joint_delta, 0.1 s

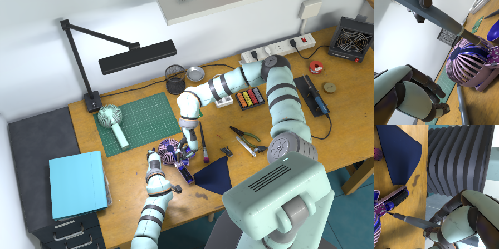R joints 48 77 -70 101 -65 68 1, 380 -250 132, 39 54 -75, -87 48 -11, 2, tips 13 29 105, 13 48 106, 5 38 53. L joints 62 -2 -86 56 -3 -30 75, 478 -218 54, 42 -23 -88, -43 81 -41, 9, tips 12 -29 104, 17 -50 105, 4 -50 105. Torso joints 299. Camera 103 287 1460, 20 -44 -88, -91 -42 0

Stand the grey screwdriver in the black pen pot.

R413555543597577270657498t501515495i502486494m500500500 L500500500499500501500499t500500500i501500501m500500500
